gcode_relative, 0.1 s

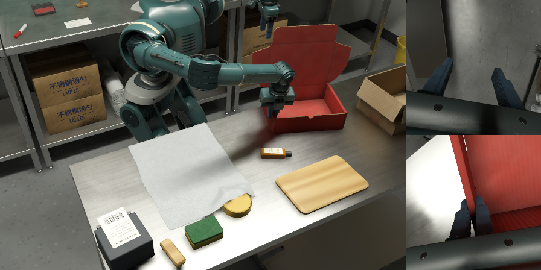R 469 -65 60, -12 19 -98, 84 54 0, 9. L 297 298 181, -1 0 -100, -64 77 1, 60. Base. Camera 782 -1247 994, -34 68 -65, 89 45 0

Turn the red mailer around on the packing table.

T1 G91 G1 X-5.5 Y4.4 Z0.3 A0.3 B0.0 C-4.2 S0.0
